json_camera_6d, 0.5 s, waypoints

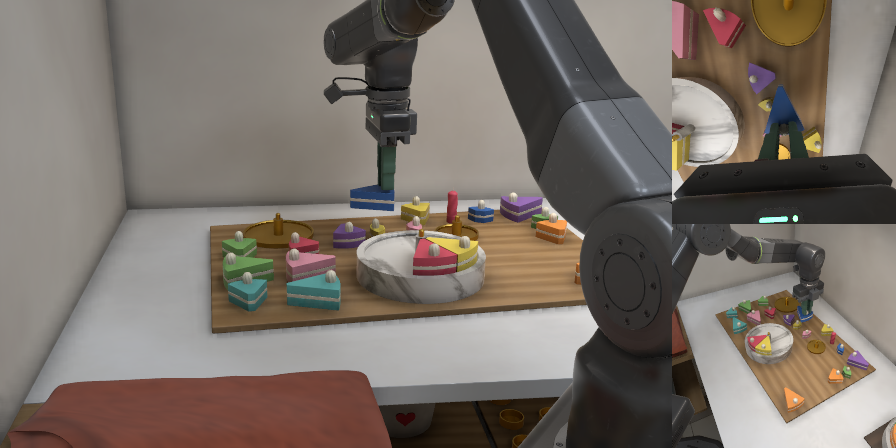R 81 -71 1249, 0 94 35, -18 -34 92, 13. Base. Camera 462, 0 -94 -34
{"arm": {"position": [0.081, -0.071, 1.249], "rotation": [-0.985, 0.062, -0.164, -0.175, -0.341, 0.924], "gripper": 0.013}, "base": [0.000, 0.000, 0.000]}

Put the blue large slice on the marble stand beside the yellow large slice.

{"arm": {"position": [0.191, -0.049, 1.082], "rotation": [-0.988, 0.056, -0.145, -0.156, -0.336, 0.929], "gripper": 0.000}, "base": [0.000, 0.000, 0.000]}
